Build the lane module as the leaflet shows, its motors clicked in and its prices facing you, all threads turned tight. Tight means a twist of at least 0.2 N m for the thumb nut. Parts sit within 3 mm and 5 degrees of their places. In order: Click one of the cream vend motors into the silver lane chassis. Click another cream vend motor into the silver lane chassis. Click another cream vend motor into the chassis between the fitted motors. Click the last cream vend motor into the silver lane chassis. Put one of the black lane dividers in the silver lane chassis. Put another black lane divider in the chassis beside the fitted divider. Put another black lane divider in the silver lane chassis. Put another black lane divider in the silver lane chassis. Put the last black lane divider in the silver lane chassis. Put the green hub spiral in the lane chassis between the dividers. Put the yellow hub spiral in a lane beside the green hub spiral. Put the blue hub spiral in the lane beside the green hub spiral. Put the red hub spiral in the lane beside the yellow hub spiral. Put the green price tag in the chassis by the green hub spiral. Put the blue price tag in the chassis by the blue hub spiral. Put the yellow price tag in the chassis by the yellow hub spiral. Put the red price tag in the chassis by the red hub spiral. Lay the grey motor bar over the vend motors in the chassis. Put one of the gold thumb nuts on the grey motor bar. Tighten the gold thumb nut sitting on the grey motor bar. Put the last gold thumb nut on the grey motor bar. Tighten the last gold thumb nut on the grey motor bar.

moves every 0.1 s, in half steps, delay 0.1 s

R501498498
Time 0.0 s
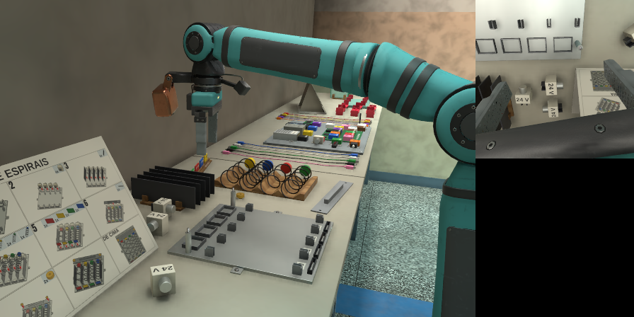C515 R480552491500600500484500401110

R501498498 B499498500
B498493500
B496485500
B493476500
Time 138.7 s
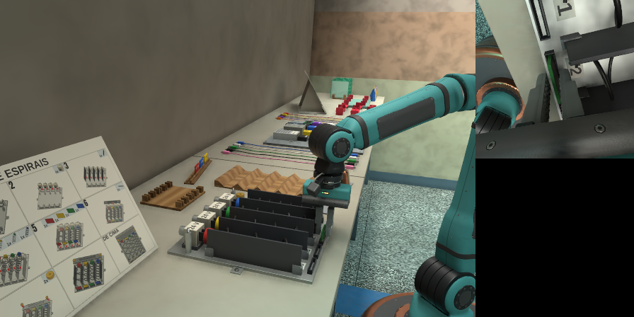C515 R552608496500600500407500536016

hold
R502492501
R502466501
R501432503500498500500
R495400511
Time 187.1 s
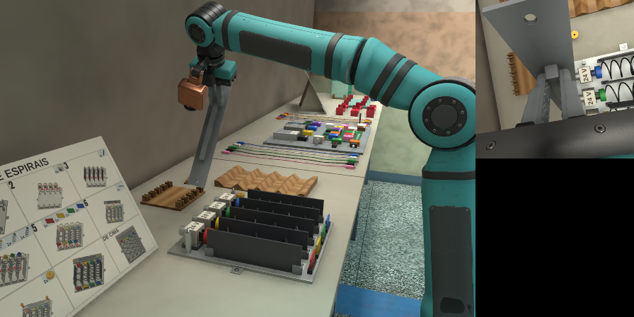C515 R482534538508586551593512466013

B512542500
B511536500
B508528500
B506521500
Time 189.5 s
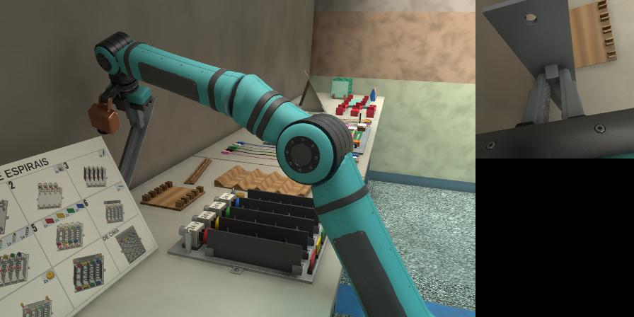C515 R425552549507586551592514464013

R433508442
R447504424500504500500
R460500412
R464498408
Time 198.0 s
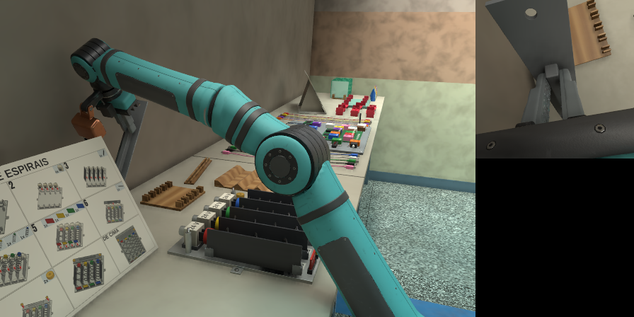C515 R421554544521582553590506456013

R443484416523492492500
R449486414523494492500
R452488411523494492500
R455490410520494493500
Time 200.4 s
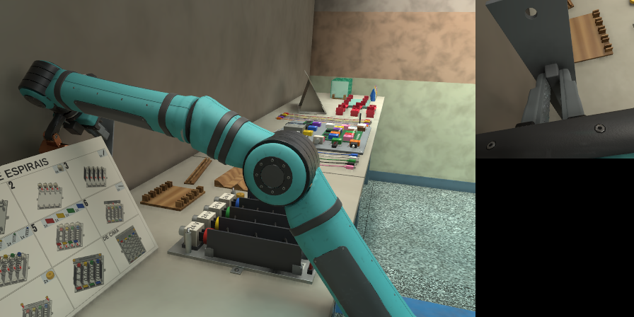C515 R409555529529565570592501461013

R521496517
hold
hold
hold
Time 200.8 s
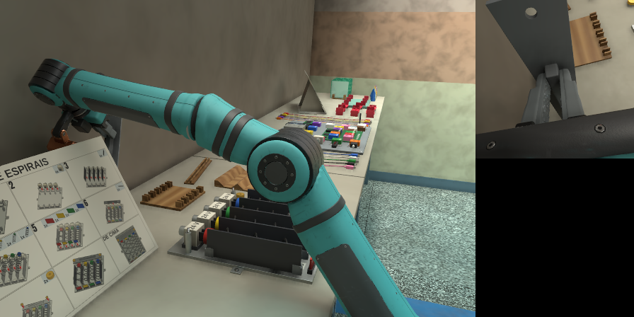C515 R412555532529566569591502459013

R506482507497500503500
R510470519491498507500
R521472539484500513500
R531484556481500516500
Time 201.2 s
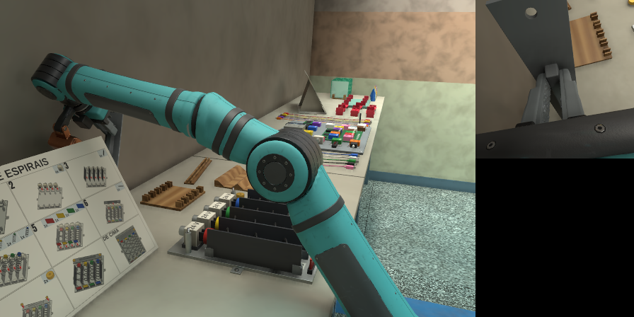C515 R413553534528569567591503460013

R544494568478502517500
R554498574474502515500
R565498570472502517500
R571502564467502517500
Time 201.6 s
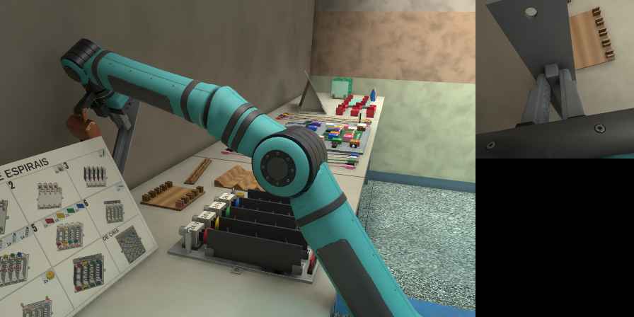C515 R421552545521580557591506458013

R584504554465500518500
R596504541460500518500
R610508517458498519500
R620512493453498520500
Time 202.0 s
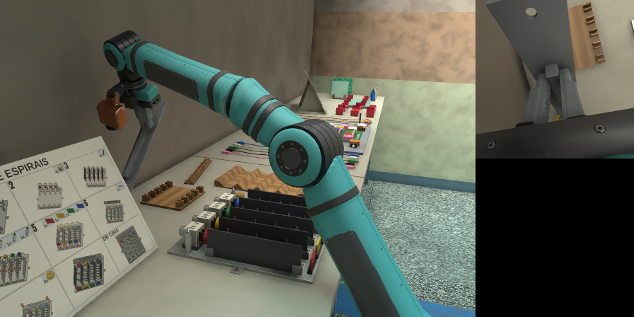C515 R435554555512592538590506456013

R625518473452498517500
R626526467452496517500
R624534466453494515500
R621542463453494515500
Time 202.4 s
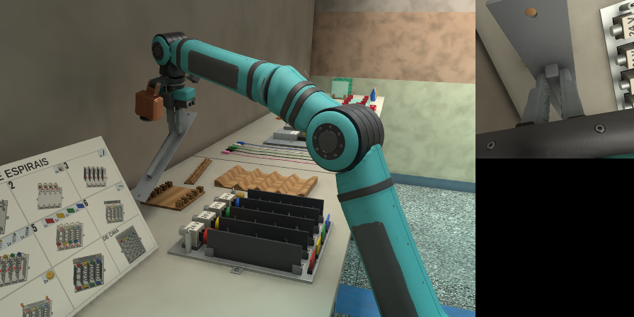C515 R456558551500599511590505457013

R614548454453494515500
R605560443453494513500
R594570435456492512500
R584578431459492511500
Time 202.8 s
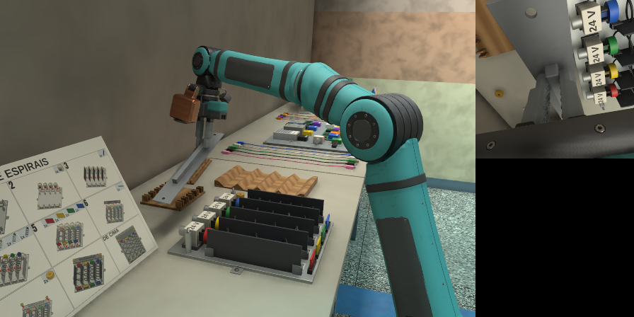C515 R475567543490598483591502460013

R570588435461492512500
R558594444461494512500
R541588458468496511500
R525572471475496507500
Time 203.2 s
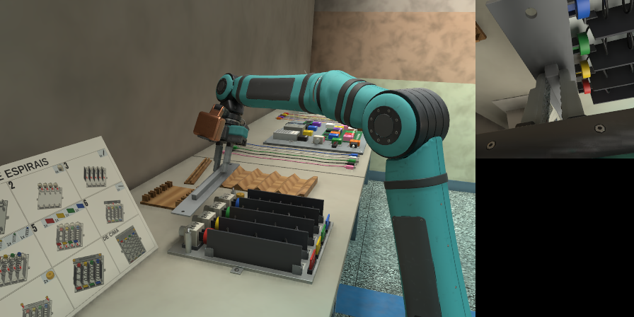C515 R487583532484590460593500464013

R513540484487498505500
R506516491
hold
hold
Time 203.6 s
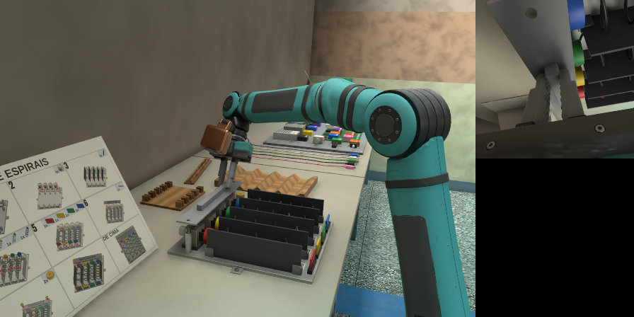C515 R489591530482586453593500464013

hold
hold
hold
R500498500
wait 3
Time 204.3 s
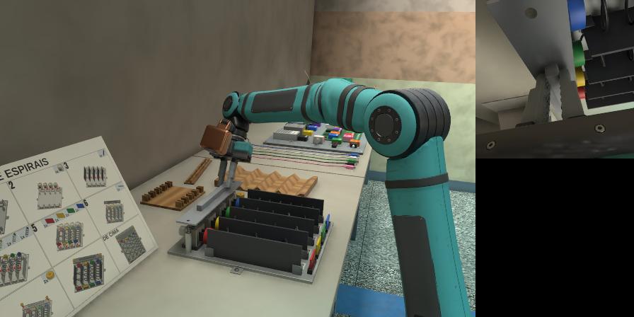C515 R489591530482586453593500464013

hold
R502502496497500501500
R502508496
R502512496
R502512496
R503510497
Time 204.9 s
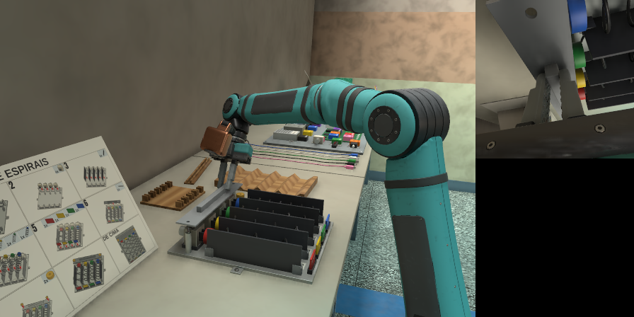C515 R489592530482586452593500464013

R503510497
R503512499
R501512498
R501512498
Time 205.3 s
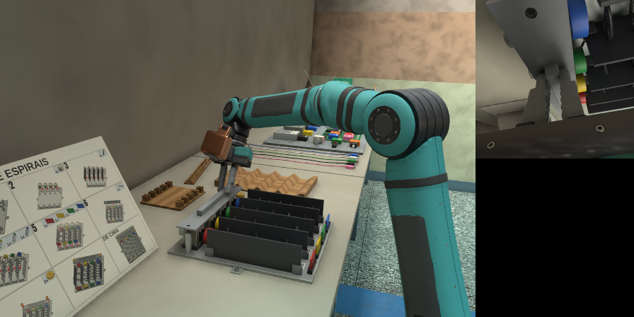C515 R489594530482586452593500464013

R501508498
R501504498
hold
hold
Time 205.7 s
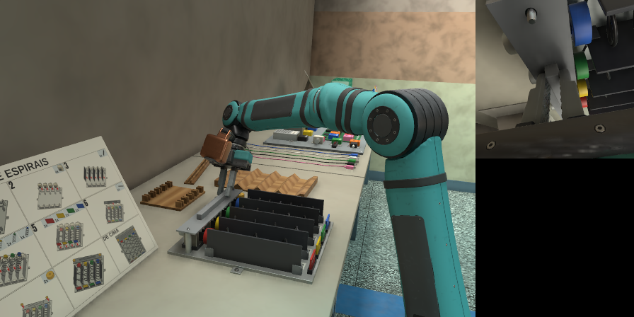C515 R489597530482586452593500464013

R503498497498500499514
hold
hold
R501498498
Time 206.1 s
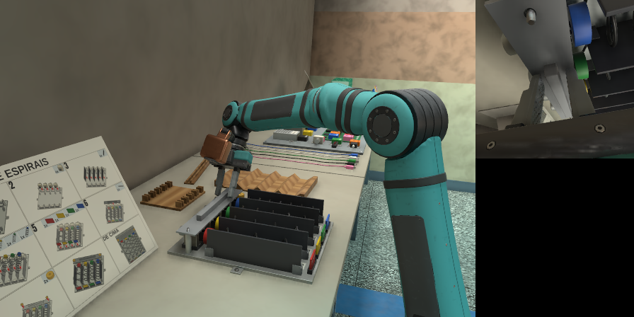C515 R489597530482586452593499464027

R502492501502502501500
R504472512504510500500
R508450533510522496500
R517450574522544489500
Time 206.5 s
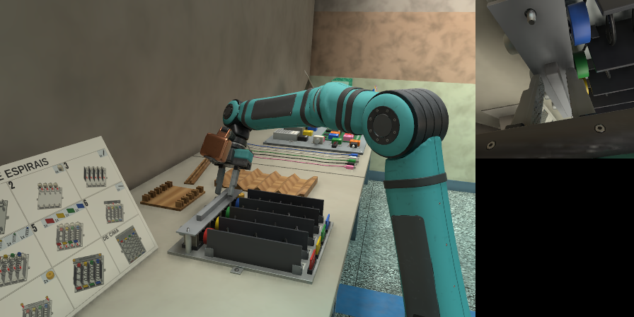C515 R489595531481586453592500462027

R528466611531566482500
R537488636535586473500
R542504645535594467516
R544524641531596461500
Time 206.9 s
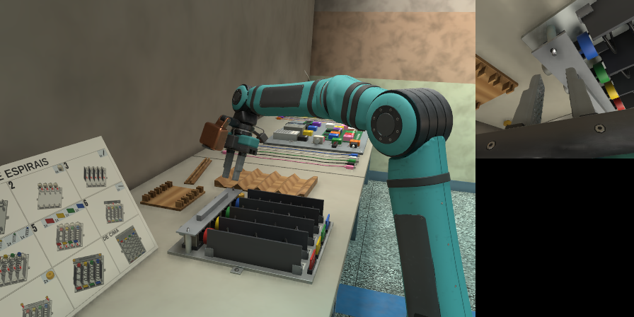C515 R494590550478595476570498429027

R542544630527592459500
R532560595520576463500
R523568559514558471500
R512550524508534481500
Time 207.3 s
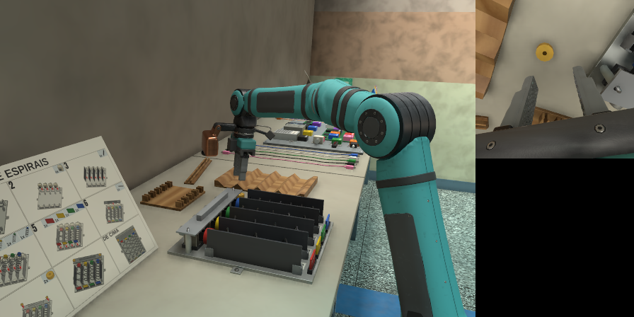C515 R501598571495600497525499403043

R508526507
hold
R503496499502500501500
hold
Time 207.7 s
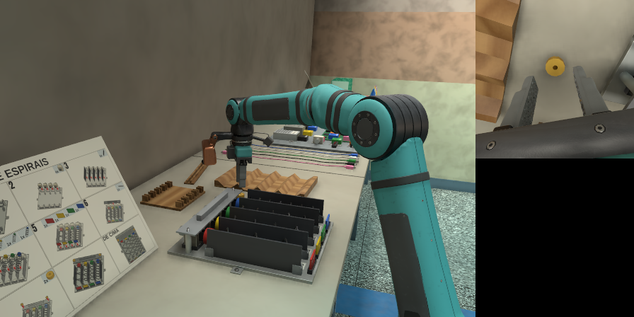C515 R502603573500600500515499401043

hold
R500516496
R499534497
R499546497
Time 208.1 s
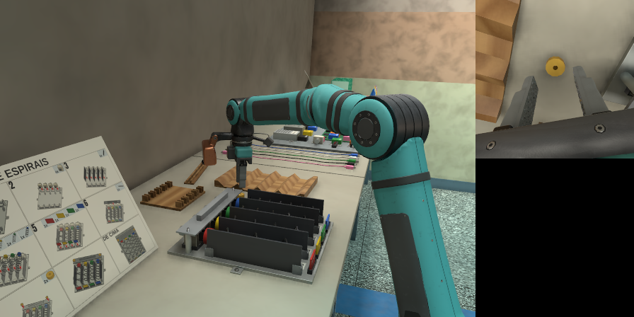C515 R502604573500600500515500401043

R501544498
R502536496
R502530496
R501516498
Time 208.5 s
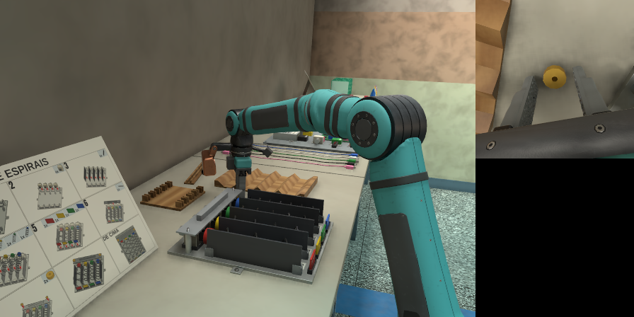C515 R502612572500600500515500401043

R501506498
hold
hold
R501498498500500500468
hold
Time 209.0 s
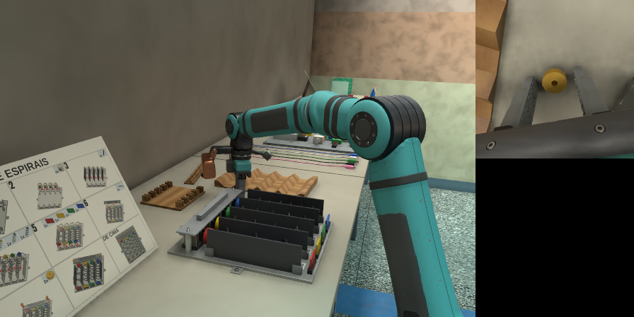C515 R501614572500600500515500401043

hold
hold
R502482496500492500490
R502458494500482500490
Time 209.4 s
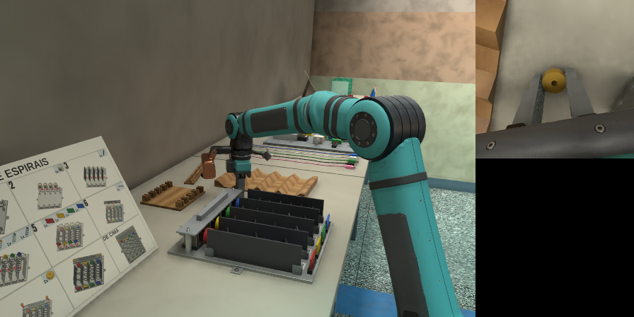C515 R501614572500600500515500401026

R500428485500462500490
R496406472502444501500
R492400451500426500500
R487406432500416500500
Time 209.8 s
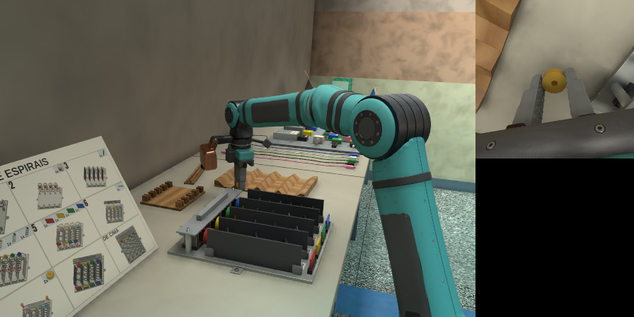C515 R501603570500600500538500408026

R483422415500412500500
R479436403500414500500
R481462408500424500500
R487494426498442499500
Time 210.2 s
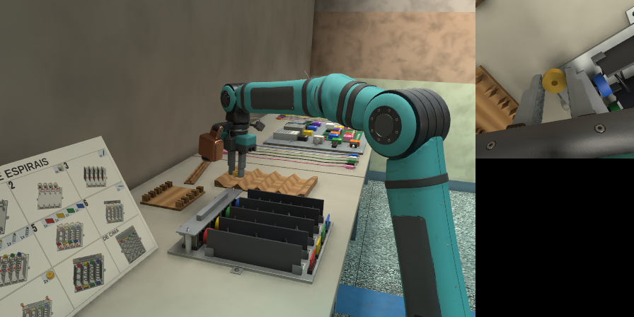C515 R497590556500600501579501439026

R493516454498462499500
R496516477
hold
hold
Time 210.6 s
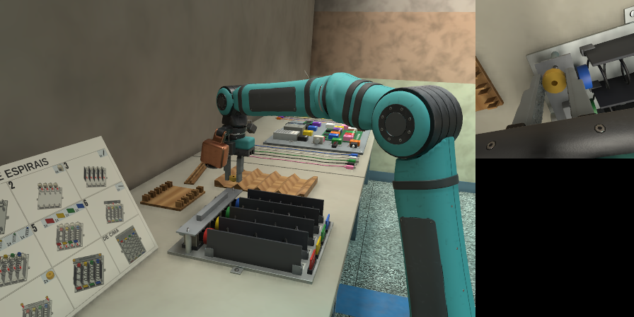C515 R496592548500600500591500458026

hold
hold
R503508499
R502516496
R502524496
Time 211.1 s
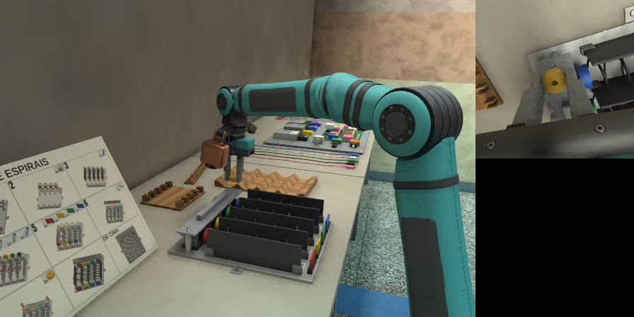C515 R496592548500600500591500458026

R502522496
R503518497
R503514499499506502500
R501508498499542502500
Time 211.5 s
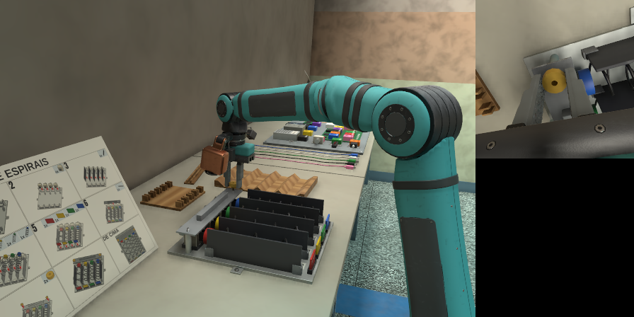C515 R496597548500600500591500458026

R501502498500584500500
R501498498500616500500
R501496498502626501500
R503496499500626500500
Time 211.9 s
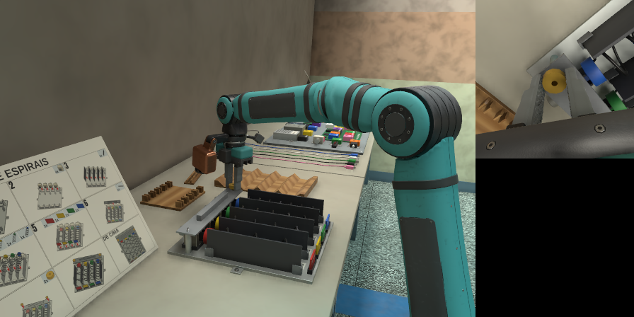C515 R496598548500600500560500420026

R503496499500628500500
R503496499500628500500
R503496499501628498500
R503496497501628498500
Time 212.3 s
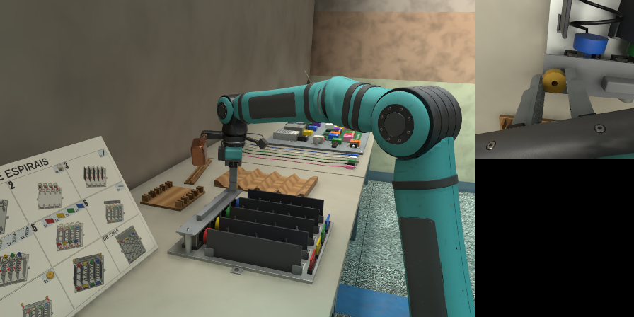C515 R495598548500600500497500400026

R503496497501628498500
R503496497500628500500
R502496496500628500500
R502496496501628498500
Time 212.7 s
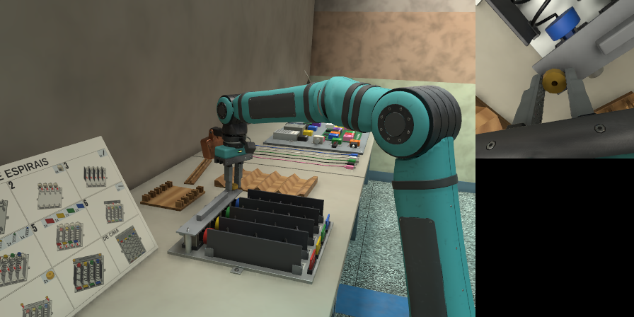C515 R496598548500600500428500430025

R502496496501628498500
R502496496500628500500
R502496496500628500500
R502496496500628500500
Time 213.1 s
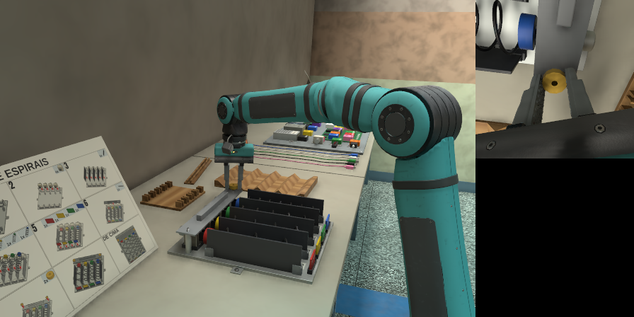C515 R496598548500600500400500510025

R502496496501626498500
R502496496500626500500
R502496496500628500500
R502496496500628500500
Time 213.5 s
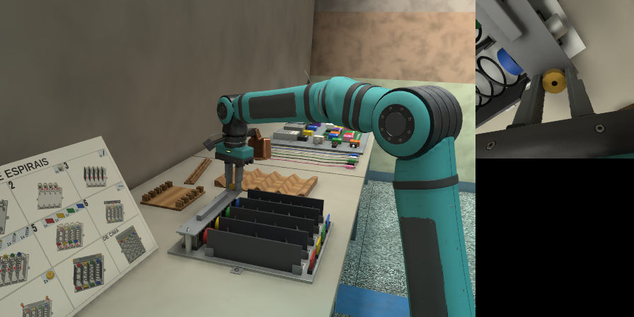C515 R496598548500600500435500576025

R500496496500628500500
R499496497500628500500
R499496497500628500500
R499496497500628500500
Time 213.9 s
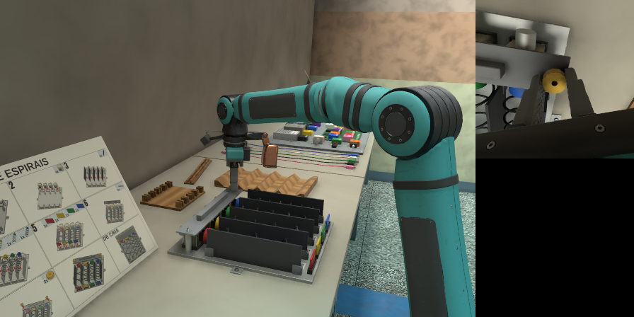C515 R496598548500600500506500600025

R499496497499620502500
R501496498499586502500
hold
hold
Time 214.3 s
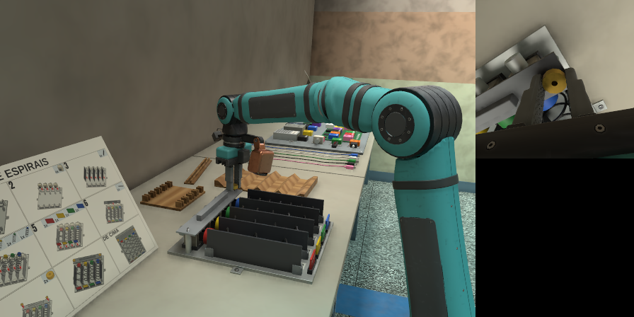C515 R496598548500600500565500576025

hold
hold
R501496498500500500510
R501496498500500500508
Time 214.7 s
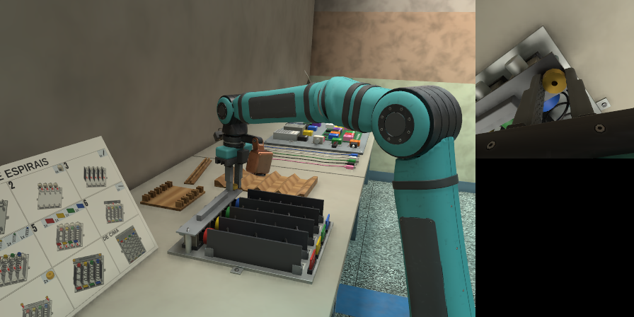C515 R496598548500600500567500575025

hold
R501496498
R501496498499474502500
R501496498499430502500
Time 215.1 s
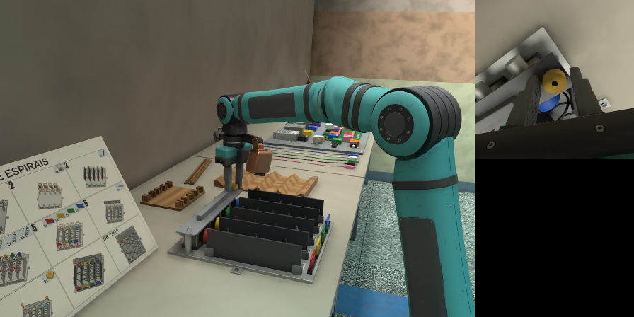C515 R496598548500600500567500575034

R501498498500390500500
R501498498502368501500
R502498496502362501500
R503496497500362500500
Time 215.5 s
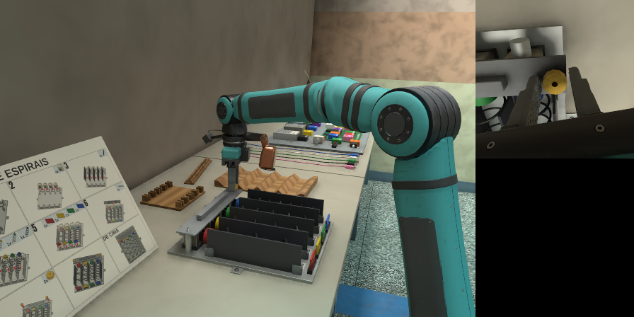C515 R496598548500600499520500598033

R503496497500362500500
R501496498500362500500
R501498498502362501500
R501496498502362501500
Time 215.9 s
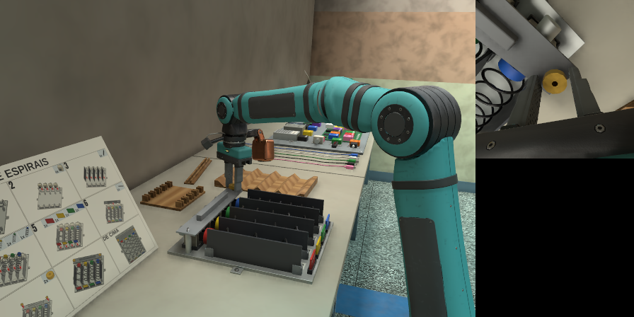C515 R496598548500600499433501574033

R503496499502362501500
R503496499500360500500
R503498499500360500500
R502498496500362500500
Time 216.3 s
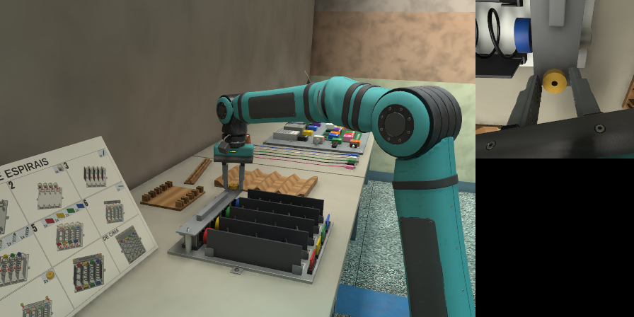C515 R496597548501600500400501500033

R502498496500362500500
R502496496499362502500
R501496498499362502500
R503496499499362502500
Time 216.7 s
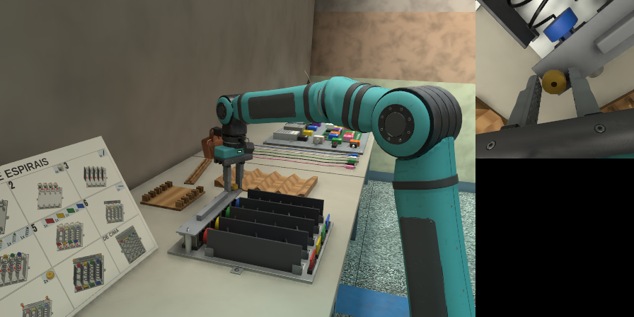C515 R496598547500600500433500426033

R503496499500362500500
R503498499500362500500
R501498498500362500500
R501498498500362500500
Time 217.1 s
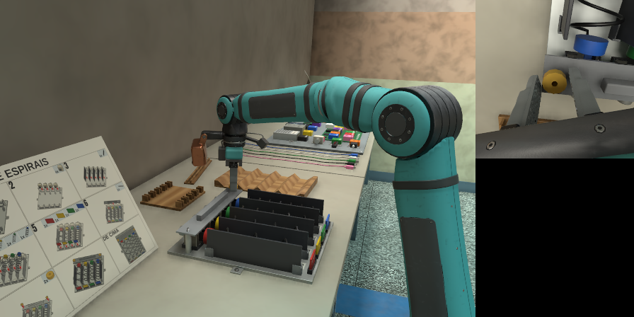C515 R496598548500600500509500400033

R501496498500362500500
R501496498500362500500
R501496498500362500500
R502498496500362500500
